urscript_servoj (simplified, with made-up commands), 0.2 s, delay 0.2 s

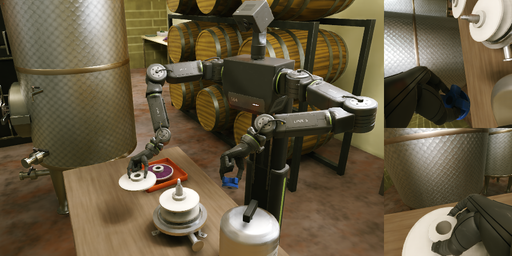R joints 94 31 -142 96 4 -51 -169, 618 -166 161, 52 51 -68, 70 -71 0, 32, tips 13 9 105, 12 68 105, 5 38 53, -9 36 47, -18 35 43. L joints 81 68 -92 118 36 -44 2, 568 263 303, 58 39 -71, -56 83 0, 14, tips 13 -19 104, 13 -54 105, 5 -38 53, -9 -36 47, -19 -35 43. Torso joints 926. Camera 1203 744 802, -65 -66 -38, -71 71 -1
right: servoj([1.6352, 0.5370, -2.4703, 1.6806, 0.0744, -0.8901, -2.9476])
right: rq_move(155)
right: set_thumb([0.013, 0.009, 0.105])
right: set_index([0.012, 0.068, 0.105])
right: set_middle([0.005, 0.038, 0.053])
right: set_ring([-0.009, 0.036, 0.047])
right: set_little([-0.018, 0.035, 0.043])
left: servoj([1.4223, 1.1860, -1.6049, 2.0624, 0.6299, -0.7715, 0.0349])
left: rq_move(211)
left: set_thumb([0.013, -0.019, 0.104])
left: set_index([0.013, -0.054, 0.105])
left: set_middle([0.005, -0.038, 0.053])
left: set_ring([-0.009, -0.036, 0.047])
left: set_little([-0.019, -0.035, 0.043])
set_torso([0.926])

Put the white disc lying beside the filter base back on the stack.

right: servoj([1.9000, 0.4564, -2.4824, 1.8957, 0.2923, -0.9281, -3.0273])
right: rq_move(204)
right: set_thumb([0.015, 0.037, 0.099])
right: set_index([0.015, 0.040, 0.099])
right: set_ring([-0.009, 0.035, 0.047])
left: servoj([1.4195, 1.1856, -1.6057, 2.0613, 0.6259, -0.7694, 0.0373])
left: rq_move(255)
left: set_thumb([0.014, -0.035, 0.100])
left: set_index([0.015, -0.038, 0.100])
left: set_middle([0.005, -0.037, 0.053])
left: set_ring([-0.009, -0.035, 0.047])
left: set_little([-0.018, -0.036, 0.043])
set_torso([0.928])
